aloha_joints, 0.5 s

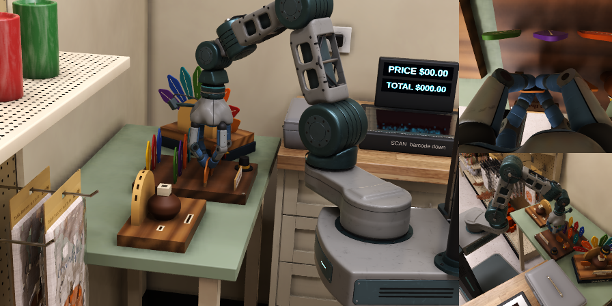R joints 66 -19 15 114 -8 54 107, 383 -374 79, 2 9 -100, -84 -53 -7, 5, tips 0 -12 156, 12 0 156, 0 12 156, -12 0 156. Torso joints 582. Camera 461 1396 721, -7 -94 -33, -100 6 4
[1.143, -0.334, 0.256, 1.982, -0.132, 0.945, 1.872, 0.03, 0.000, -0.012, 0.156, 0.012, 0.000, 0.156, 0.000, 0.012, 0.156, -0.012, 0.000, 0.156, 0.582]

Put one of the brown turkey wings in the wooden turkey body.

[1.119, -0.516, 0.075, 2.121, -0.072, 0.963, 1.546, 0.00, 0.000, 0.000, 0.148, -0.008, 0.000, 0.144, 0.000, -0.008, 0.145, 0.007, 0.000, 0.145, 0.582]
